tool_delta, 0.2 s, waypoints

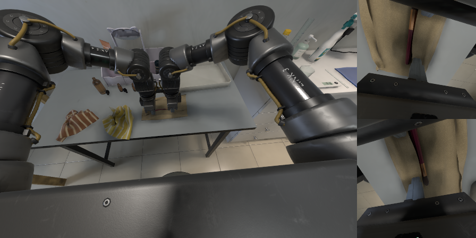R -33 532 394, 0 100 0, -10 0 100, 0. L -138 533 378, 0 100 0, 10 0 -99, 0. Base. Head -5 58. Camera 559, 0 85 53, 100 0 0

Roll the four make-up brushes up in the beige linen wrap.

R500500501502499500500 L499500502499500501500 B500500501 E500500
